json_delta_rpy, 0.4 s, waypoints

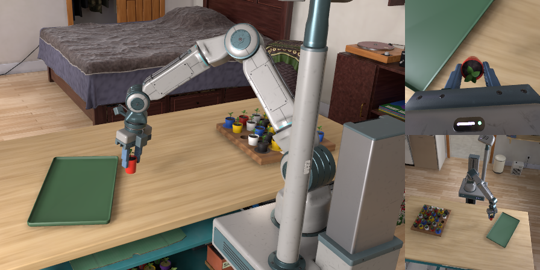R 509 332 94, 15 8 -99, 40 -92 -1, 40. Base. Camera -780 771 779, 81 -44 -40, -46 -89 3

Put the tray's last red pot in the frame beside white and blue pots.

{"arm": {"position": {"x": 37.6, "y": -146.1, "z": 2.5}, "rotation": {"roll": -0.2, "pitch": 0.0, "yaw": -7.6}, "grip": 0.01}}
